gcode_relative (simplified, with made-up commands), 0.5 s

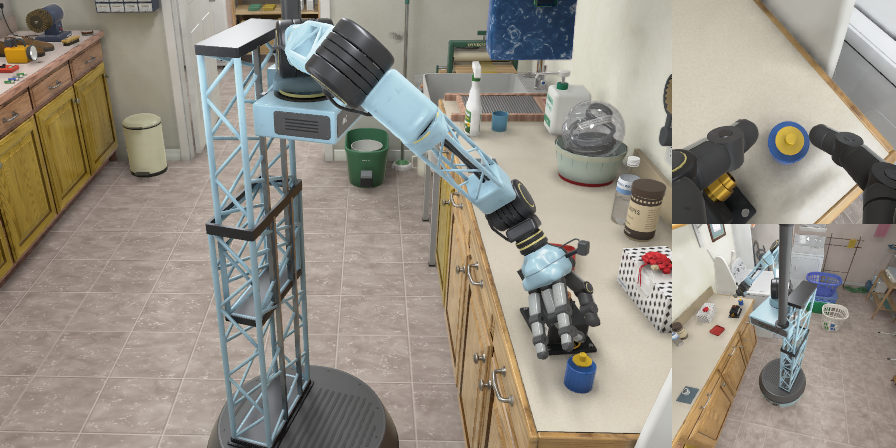R 753 -298 136, 63 -27 -73, -37 -93 3, 45, tips 0 -35 176, 30 119 162, 0 33 178, -30 118 162. Base. Camera 677 -1508 962, -30 83 -47, 94 33 -2

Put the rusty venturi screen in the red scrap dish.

G91 G1 X-30.9 Y98.9 Z9.3 A0.8 B0.9 C4.6 S63.2
M100 (thumb) 0.0 -2.8 0.0
M100 (index) 0.0 1.5 -1.7
M100 (middle) 0.0 4.4 0.1
M100 (ring) 0.0 1.6 -1.4
